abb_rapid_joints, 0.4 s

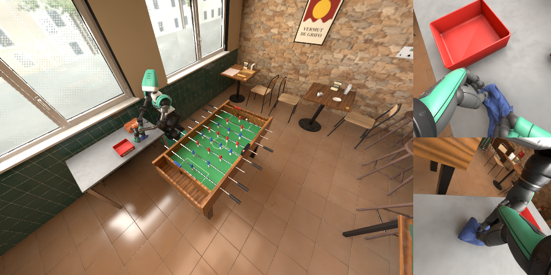R joints 47 3 -61 86 30 -65 12, 459 169 45, 2 2 -100, 61 79 3, 0, tips 15 37 125, 17 53 126, 7 45 63, -10 43 56, -22 42 51. L joints 37 13 -7 79 30 -94 20, 552 190 43, -39 -36 -85, -90 -4 43, 0, tips 19 -44 122, 21 -60 126, 5 -55 125, -12 -50 122, -28 -52 109. Torso joints 260. Base. Camera 635 1816 1436, -41 -53 -74, -74 67 -6
T_ROB_R: MoveAbsJ [46.9,2.8,-61.5,86.0,29.7,-65.1,11.7], vmax, fine, tool0;
T_ROB_R: g_MoveTo 0.0;
T_ROB_R: Set_thumb [14.9,36.7,125.1];
T_ROB_R: Set_index [16.9,52.6,126.0];
T_ROB_R: Set_middle [6.5,44.6,62.9];
T_ROB_R: Set_ring [-10.0,43.2,55.8];
T_ROB_R: Set_little [-21.9,41.9,51.0];
T_ROB_L: MoveAbsJ [37.1,13.4,-6.8,79.3,30.3,-94.0,20.1], vmax, fine, tool0;
T_ROB_L: g_MoveTo 0.0;
T_ROB_L: Set_thumb [18.6,-43.7,121.9];
T_ROB_L: Set_index [21.0,-60.1,126.3];
T_ROB_L: Set_middle [4.8,-54.9,125.0];
T_ROB_L: Set_ring [-12.2,-50.2,121.9];
T_ROB_L: Set_little [-27.8,-52.0,109.0];
Set_torso [259.7];
Set_base [0.0,0.0,0.0];

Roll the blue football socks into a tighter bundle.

T_ROB_R: MoveAbsJ [46.4,2.9,-61.1,84.2,28.2,-64.3,13.2], vmax, fine, tool0;
T_ROB_R: Set_thumb [16.8,60.3,116.0];
T_ROB_R: Set_index [20.4,30.0,116.3];
T_ROB_R: Set_middle [6.5,44.7,62.8];
T_ROB_R: Set_ring [-10.1,43.5,55.6];
T_ROB_R: Set_little [-21.4,41.3,51.2];
T_ROB_L: Set_thumb [21.1,-75.8,102.7];
T_ROB_L: Set_index [19.6,-34.0,114.5];
T_ROB_L: Set_middle [5.0,-43.6,119.1];
T_ROB_L: Set_ring [-12.2,-50.1,121.9];
T_ROB_L: Set_little [-27.7,-51.9,109.0];
Set_base [-0.1,0.1,0.0];
